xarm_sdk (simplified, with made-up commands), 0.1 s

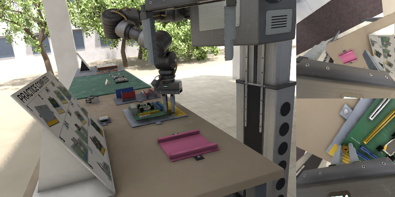R 298 -119 36, 0 0 -100, 66 -75 0, 19. L 510 370 304, 0 0 -100, 69 -73 0, 110. Base. Camera 704 664 334, -36 -90 -26, -91 40 -11
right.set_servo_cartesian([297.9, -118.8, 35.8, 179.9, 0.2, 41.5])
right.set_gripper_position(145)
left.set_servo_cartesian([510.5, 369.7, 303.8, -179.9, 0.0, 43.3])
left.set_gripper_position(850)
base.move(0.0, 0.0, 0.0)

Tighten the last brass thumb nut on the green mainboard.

right.set_servo_cartesian([298.1, -118.7, 35.8, 179.8, 0.0, 10.0])
right.set_gripper_position(98)
left.set_servo_cartesian([510.5, 369.9, 303.6, -179.9, 0.0, 43.3])
base.move(0.1, 0.0, 0.0)
